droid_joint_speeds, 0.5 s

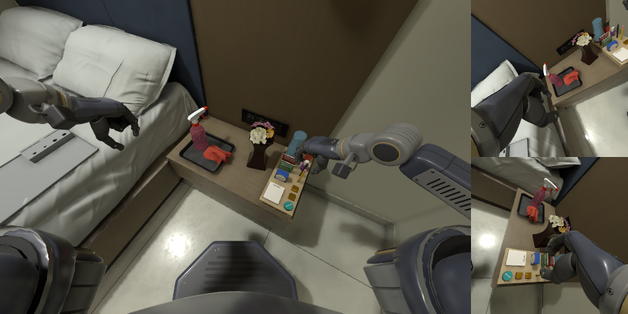R joints 84 82 -92 121 82 -54 1, 402 -230 290, 1 0 -100, 80 60 1, 35, tips 15 22 124, 24 72 125, 6 72 125, -10 41 66, -21 39 60. L joints 87 92 -62 118 100 -77 10, 392 273 430, 0 0 -100, -90 43 0, 20, tips 15 -22 124, 15 -72 126, 6 -43 74, -10 -40 66, -22 -39 60. Torso joints 254. Base. Head 0 54. Camera 104 0 754, 58 0 -81, 0 -100 0

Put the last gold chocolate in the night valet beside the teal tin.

[-0.12, 0.53, 0.76, 0.03, 0.47, -0.42, 0.66, 0.63, 0.000, 0.000, 0.000, 0.000, 0.000, 0.000, 0.000, 0.000, 0.000, 0.000, 0.000, 0.000, 0.000, 0.000, 0.000, 0.00, 0.00, 0.00, 0.00, -0.01, 0.00, 0.00, 0.78, 0.000, 0.000, 0.000, 0.000, 0.000, 0.000, 0.000, 0.000, 0.000, 0.000, 0.000, 0.000, 0.000, 0.000, 0.000, 0.002, 0.000, 0.000, 0.000, 0.00, 0.00]
